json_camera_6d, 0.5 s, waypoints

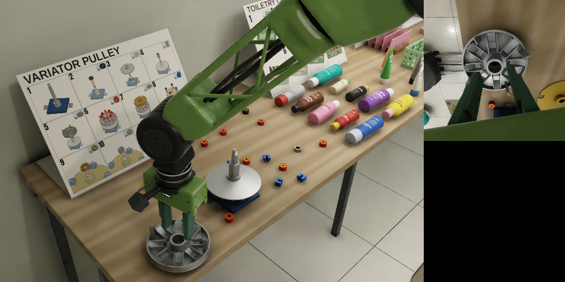R -67 177 852, 0 82 58, -84 -31 44, 42. Base. Camera 1495, 0 -82 -58
{"arm": {"position": [-0.067, 0.177, 0.852], "rotation": [-0.540, 0.487, -0.686, -0.841, -0.313, 0.440], "gripper": 0.042}, "base": [0.000, 0.000, 0.000]}

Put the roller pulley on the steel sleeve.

{"arm": {"position": [-0.068, 0.202, 0.872], "rotation": [-0.540, 0.487, -0.687, -0.842, -0.313, 0.441], "gripper": 0.042}, "base": [0.000, 0.000, 0.000]}
